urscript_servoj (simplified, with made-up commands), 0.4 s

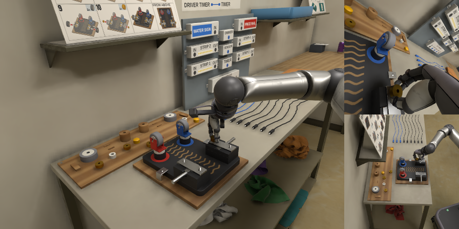R joints 141 86 45 128 -120 -102 102, 401 -353 77, 0 0 -100, 41 -91 0, 17, tips 9 25 104, 20 54 105, 5 55 106, -8 36 47. Torso joints 704. Base. Camera 247 249 426, 40 -82 -40, -91 -42 -5
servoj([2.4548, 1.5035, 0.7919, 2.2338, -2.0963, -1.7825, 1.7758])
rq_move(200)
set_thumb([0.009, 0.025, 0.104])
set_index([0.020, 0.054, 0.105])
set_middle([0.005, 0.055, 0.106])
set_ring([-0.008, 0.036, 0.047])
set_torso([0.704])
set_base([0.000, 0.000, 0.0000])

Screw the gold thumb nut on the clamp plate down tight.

servoj([2.4469, 1.4607, 0.7896, 2.2139, -2.0640, -1.8048, 1.8583])
rq_move(250)
set_thumb([0.019, 0.037, 0.100])
set_index([0.019, 0.049, 0.103])
set_middle([0.005, 0.045, 0.102])
set_base([0.000, 0.000, 0.0001])
